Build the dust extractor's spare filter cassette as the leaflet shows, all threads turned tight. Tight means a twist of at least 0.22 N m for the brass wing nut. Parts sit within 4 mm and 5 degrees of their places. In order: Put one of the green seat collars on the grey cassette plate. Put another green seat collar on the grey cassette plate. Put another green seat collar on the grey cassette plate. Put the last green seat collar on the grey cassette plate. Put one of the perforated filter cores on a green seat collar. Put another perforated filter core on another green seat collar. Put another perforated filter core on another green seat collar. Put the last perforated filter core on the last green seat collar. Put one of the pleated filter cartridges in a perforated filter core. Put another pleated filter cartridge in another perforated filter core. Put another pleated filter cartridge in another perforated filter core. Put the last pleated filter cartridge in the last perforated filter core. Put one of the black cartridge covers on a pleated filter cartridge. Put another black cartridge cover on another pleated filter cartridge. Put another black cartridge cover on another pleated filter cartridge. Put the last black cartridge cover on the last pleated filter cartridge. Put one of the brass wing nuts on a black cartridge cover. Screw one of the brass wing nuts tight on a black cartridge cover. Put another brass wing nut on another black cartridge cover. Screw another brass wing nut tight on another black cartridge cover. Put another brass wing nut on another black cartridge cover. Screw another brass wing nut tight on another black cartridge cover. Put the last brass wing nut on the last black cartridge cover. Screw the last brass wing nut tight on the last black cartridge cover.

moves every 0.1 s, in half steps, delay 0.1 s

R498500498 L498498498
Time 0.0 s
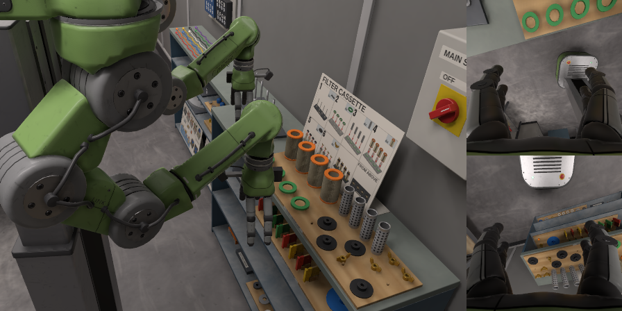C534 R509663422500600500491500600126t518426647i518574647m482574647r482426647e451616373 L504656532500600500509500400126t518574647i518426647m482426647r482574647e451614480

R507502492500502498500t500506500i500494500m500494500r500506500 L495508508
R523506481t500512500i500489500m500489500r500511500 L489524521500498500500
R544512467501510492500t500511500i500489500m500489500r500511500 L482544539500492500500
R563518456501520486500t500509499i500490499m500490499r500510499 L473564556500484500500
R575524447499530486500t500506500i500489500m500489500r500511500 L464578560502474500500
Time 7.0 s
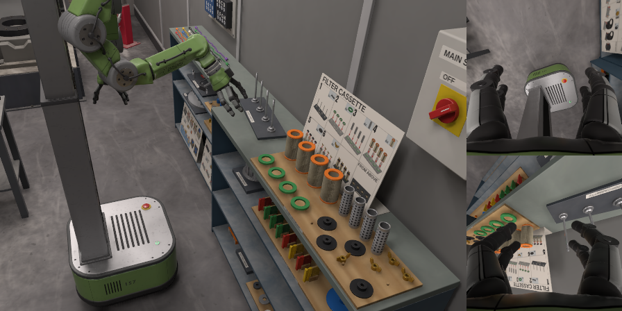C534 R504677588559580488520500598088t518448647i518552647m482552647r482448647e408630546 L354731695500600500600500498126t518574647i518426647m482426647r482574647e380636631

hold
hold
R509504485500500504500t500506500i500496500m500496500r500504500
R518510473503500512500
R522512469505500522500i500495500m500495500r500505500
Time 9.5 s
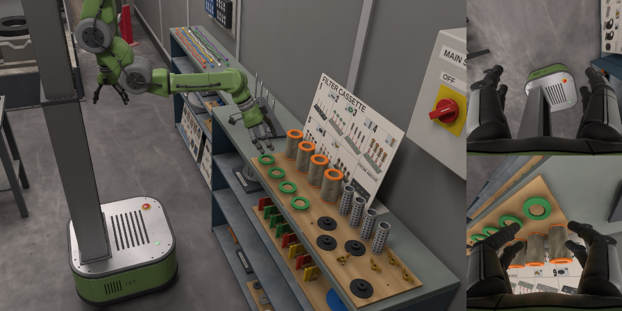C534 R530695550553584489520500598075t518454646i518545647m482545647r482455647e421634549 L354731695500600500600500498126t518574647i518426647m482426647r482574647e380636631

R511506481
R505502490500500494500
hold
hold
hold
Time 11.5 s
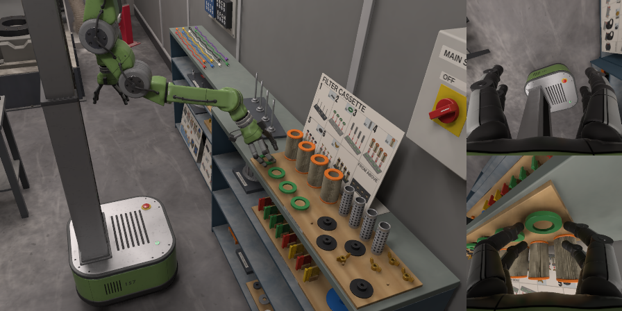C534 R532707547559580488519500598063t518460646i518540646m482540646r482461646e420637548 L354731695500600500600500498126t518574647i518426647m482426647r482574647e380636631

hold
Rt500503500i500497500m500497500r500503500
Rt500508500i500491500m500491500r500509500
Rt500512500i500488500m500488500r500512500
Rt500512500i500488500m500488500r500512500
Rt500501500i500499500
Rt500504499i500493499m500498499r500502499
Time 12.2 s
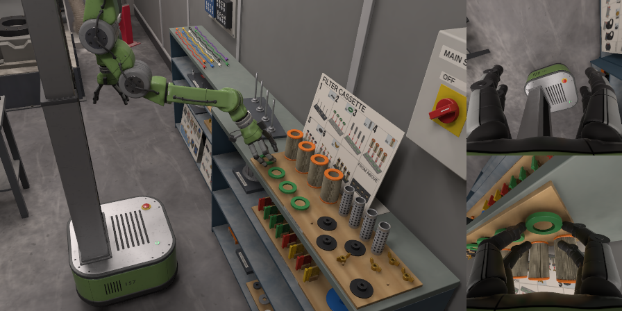C534 R532706547559580488519500598053t518465647i518535647m482529647r482471647e420637548 L354731695500600500600500498126t518574647i518426647m482426647r482574647e380636631

Rt500507498i500488497m500495498r500505498
Rt500511497i500484496m500492497r500508497
R498496500i500485497m500493498r500507498
R498480500t500513498i500484497m500494499r500506499
R498460502
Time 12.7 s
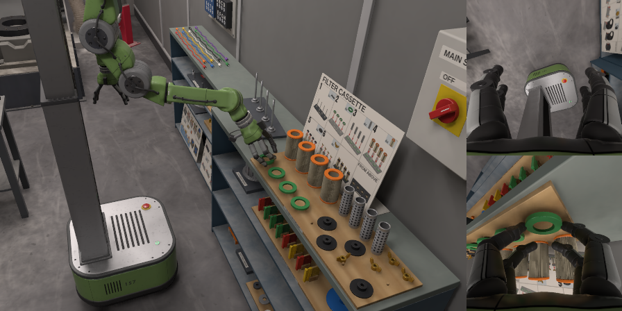C534 R531705547559580488519500598053t518465646i518534646m482519644r482481644e420637548 L354731695500600500600500498126t518574647i518426647m482426647r482574647e380636631

R499438514
R498426530500500502500
R498424556500498506500e508478507 Le500502500
R499430576503496512500
R498436588503494516500
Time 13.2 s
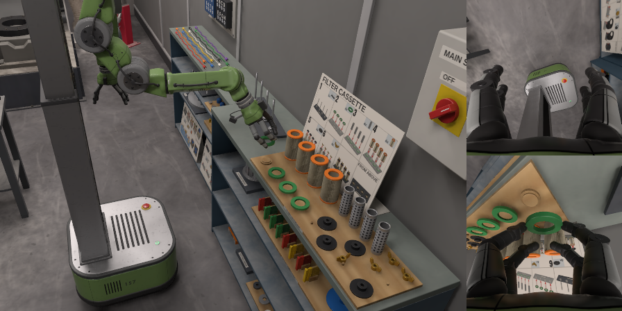C534 R531688558556582490518500598052t518466647i518534647m482517644r482483644e420633550 L354731695500600500600500498126t518574647i518426647m482426647r482574647e380636631

R500440594503492518500
R498446598503492518500
R498448600503492516500
R496450598501494514500
R496450600501494512500
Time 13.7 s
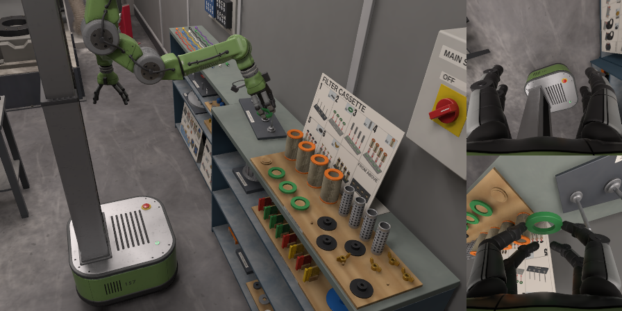C534 R531674583545589494512500599052t518466647i518534647m482517644r482483644e431627557 L354731695500600500600500498126t518574647i518426647m482426647r482574647e380636631

R496450600503492510500
R496450600502492506500
R494452599500492502500
R494452599500492500500
R494452599502492496500
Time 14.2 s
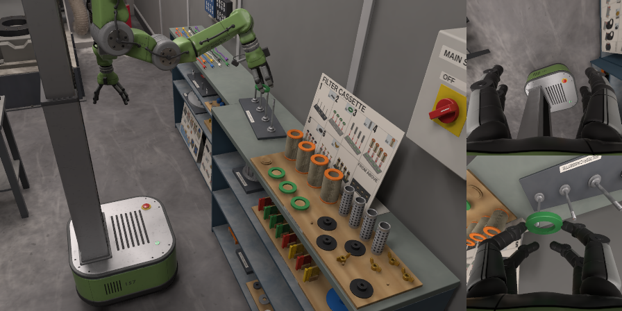C534 R530662609542591497505501600052t518466647i518534647m482517644r482483644e441620568 L354731695500600500600500498126t518574647i518426647m482426647r482574647e380636631

R494452599501492492500e517468549 Le500502500
R494452597501492490500
R494450597501492488500
R494452597501494484500
R494452599501494482500
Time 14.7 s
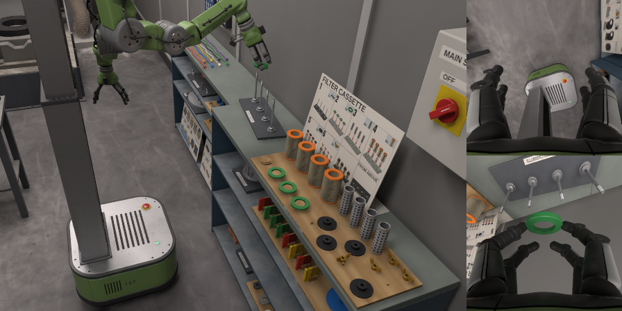C534 R529650635551586500499501600052t518466647i518534647m482517644r482483644e444612582 L354731695500600500600500498126t518574647i518426647m482426647r482574647e380636630

R492454599501492482500
R494454595503492484500
R495458582503496488500
R494464568502498494500
R497474546
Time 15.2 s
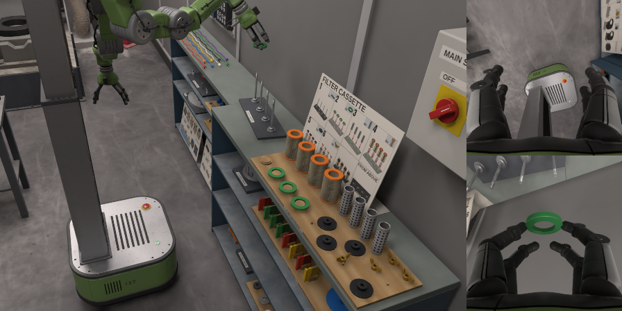C534 R528640657560580502496501600052t518466647i518534647m482517644r482483644e445606593 L354732695500600500600500498126t518574647i518426647m482426647r482574647e380636630

R498484526502498498500
R499492510
R498496500
hold
hold
